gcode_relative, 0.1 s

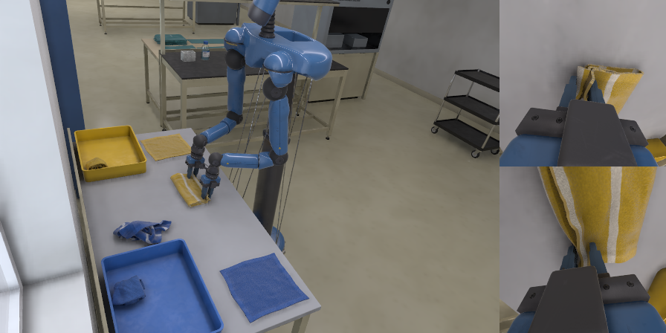R 359 -79 839, 19 1 -98, 98 6 19, 26. L 347 121 840, 19 1 -98, 98 5 19, 25. Base. Camera 952 1563 2045, -43 -73 -54, -89 44 11

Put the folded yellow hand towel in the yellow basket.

T1 G91 G1 X1.2 Y0.1 Z0.0 A0.1 B-1.1 C0.0 S16.4
T2 G91 G1 X0.2 Y-0.5 Z0.2 A0.2 B-1.1 C0.0 S17.9
